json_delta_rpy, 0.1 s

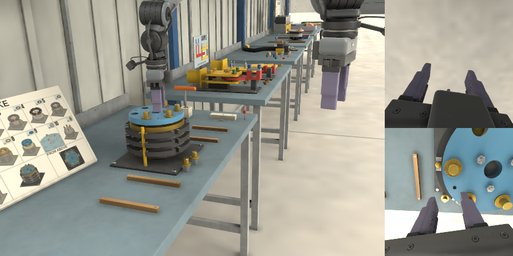R 514 -449 214, 0 0 -100, -85 -53 0, 42. L 600 129 332, 0 0 -100, -100 -9 0, 64. Base. Camera 1340 369 523, -73 -60 -32, -63 78 -3

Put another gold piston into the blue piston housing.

{"right": {"position": {"x": -1.4, "y": 6.5, "z": 0.4}, "rotation": {"roll": 0.0, "pitch": 0.0, "yaw": 4.0}}}
